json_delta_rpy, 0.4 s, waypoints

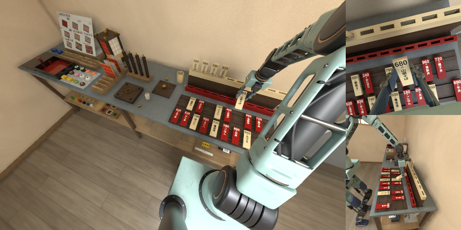R 589 -58 173, 19 0 -98, 4 -100 0, 41. Base. Camera -17 161 718, 49 20 -85, 38 -92 0

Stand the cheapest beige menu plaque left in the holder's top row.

{"arm": {"position": {"x": 38.4, "y": 51.7, "z": 76.5}, "rotation": {"roll": 1.4, "pitch": -25.6, "yaw": -0.6}, "grip": 0.23}, "base": {"forward": 0.0, "left": -0.1, "turn_left": 0.0}}
